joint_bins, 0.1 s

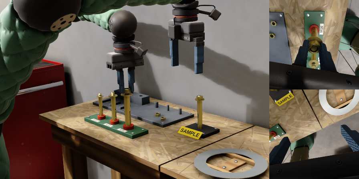R joints -13 127 27 111 127 -86 33, 620 -418 250, 0 0 -100, 0 -100 0, 110. L joints 115 15 -92 111 114 -85 7, 553 -161 138, 0 0 -100, -100 -4 0, 23. Torso joints 510. Camera -20 -1440 506, 41 87 -26, 90 -44 -5

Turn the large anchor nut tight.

128 128 128 128 128 128 128 255 123 128 132 128 125 124 90 0 129
